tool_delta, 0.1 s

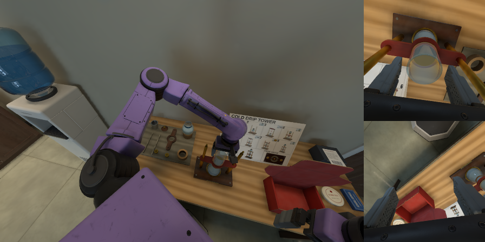R 274 378 -19, 0 100 0, -73 0 68, 94. L 198 567 283, 0 100 0, -97 0 23, 74. Base. Head 43 48. Camera 793, 0 74 67, 100 0 0

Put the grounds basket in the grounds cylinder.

R501500500 L500500438500500500500 B500500500
